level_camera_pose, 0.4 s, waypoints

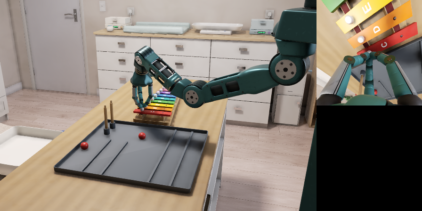R -73 501 1339, 0 100 0, 26 0 -97, 0, tips 0 -7 153, 8 4 153, -7 4 154. Base. Camera 1366, 0 35 93, 100 0 0
R482625585500600500526500403000t500500500i500500500m500500500 B500500500

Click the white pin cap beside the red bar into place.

R482630585500600500526500403000t500508496i493496495m509495494
